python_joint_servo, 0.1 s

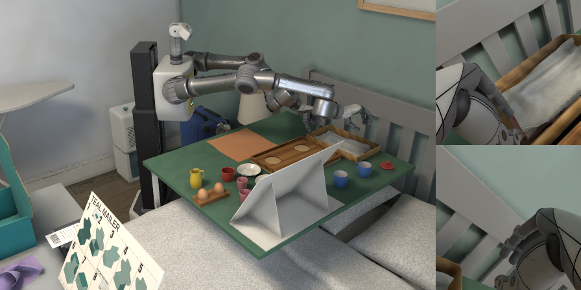R joints 105 49 -134 40 -147 -24 -82, 931 -371 172, 55 13 -82, 75 36 56, 24, tips 15 31 134, 25 71 136, 6 71 135, -11 71 131. L joints 101 7 -96 68 57 -76 121, 757 -184 60, 23 -12 -97, -89 -42 -16, 9, tips 15 -32 134, 17 -67 135, 7 -47 80, -11 -43 71. Torso joints 552. Base. Camera 449 -2114 978, -8 88 -47, 100 8 -1
right.servo_j([1.831, 0.855, -2.336, 0.698, -2.568, -0.423, -1.426])
right.gripper.move(0.024)
right.move_thumb(0.015, 0.031, 0.134)
right.move_index(0.025, 0.071, 0.136)
right.move_middle(0.006, 0.071, 0.135)
right.move_ring(-0.011, 0.071, 0.131)
left.servo_j([1.758, 0.117, -1.673, 1.191, 0.991, -1.334, 2.112])
left.gripper.move(0.009)
left.move_thumb(0.015, -0.032, 0.134)
left.move_index(0.017, -0.067, 0.135)
left.move_middle(0.007, -0.047, 0.080)
left.move_ring(-0.011, -0.043, 0.071)
torso.move(0.552)
base.move(0.000, 0.000, 0.000)

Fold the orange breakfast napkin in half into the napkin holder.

right.move_thumb(0.016, 0.031, 0.134)
right.move_index(0.025, 0.071, 0.135)
left.servo_j([1.800, 0.156, -1.686, 1.277, 0.999, -1.354, 2.136])
left.gripper.move(0.011)
left.move_thumb(0.015, -0.031, 0.134)
left.move_index(0.017, -0.070, 0.135)
left.move_middle(0.006, -0.047, 0.080)
left.move_ring(-0.011, -0.044, 0.071)
